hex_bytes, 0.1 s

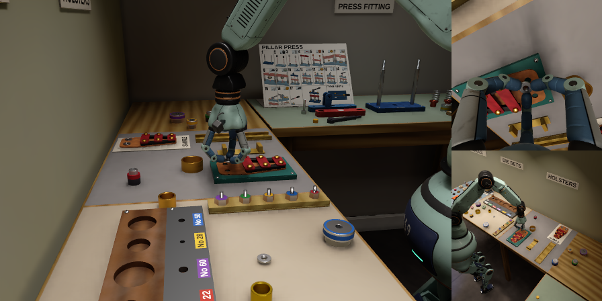R 4 336 865, 0 100 0, -71 0 70, 17, tips 0 -18 132, 14 8 131, -14 8 132. Base. Camera 379, 0 33 94, 100 0 0

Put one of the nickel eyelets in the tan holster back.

7F681384380580080EFC1800800800800800800800800800800800800
